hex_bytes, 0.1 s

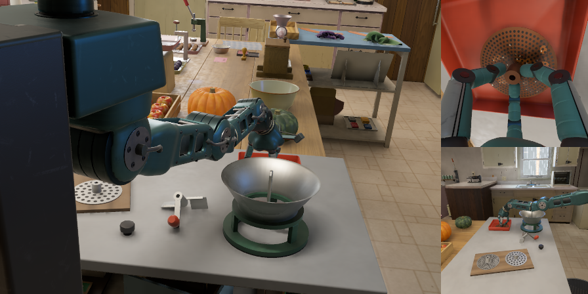R 161 598 1229, 9 98 19, -63 20 -75, 25, tips 0 -23 152, 16 9 152, -18 10 152. Base. Camera 1430, 2 40 92, 100 -5 0

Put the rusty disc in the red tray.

7D47F47588017FE7F2AE88007D68008388208007D581A800800800800
